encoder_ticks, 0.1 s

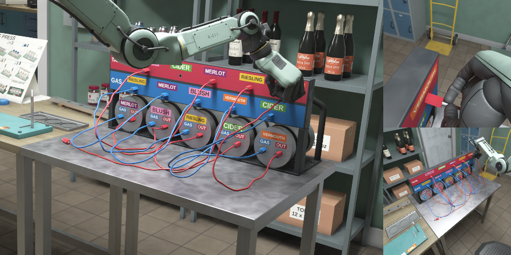R joints 24 44 61 -19 -73 78, 786 -362 236, 45 12 -88, -2 -99 -14, 0, tips 18 48 127, 25 65 130, 8 53 76, -13 50 68. Torso joints 758. Base. Camera -728 -989 558, 82 51 -25, 54 -84 7
2324,2552,2745,1830,1216,2932,0,18,48,127,25,65,130,8,53,76,-13,50,68,758,0,0,2048

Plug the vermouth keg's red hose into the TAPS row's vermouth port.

2310,2607,2641,1818,1262,2958,0,24,62,119,28,50,122,8,53,76,-13,52,68,758,0,0,2048
